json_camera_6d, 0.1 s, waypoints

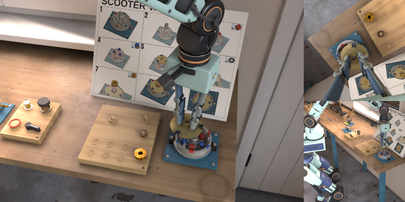R 86 41 728, 1 71 70, -87 -34 36, 23. Camera 1415, -1 -71 -71
{"arm": {"position": [0.086, 0.041, 0.728], "rotation": [-0.497, 0.613, -0.614, -0.867, -0.344, 0.360], "gripper": 0.023}}

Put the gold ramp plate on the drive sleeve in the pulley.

{"arm": {"position": [0.102, 0.050, 0.728], "rotation": [-0.505, 0.615, -0.605, -0.863, -0.349, 0.365], "gripper": 0.015}}
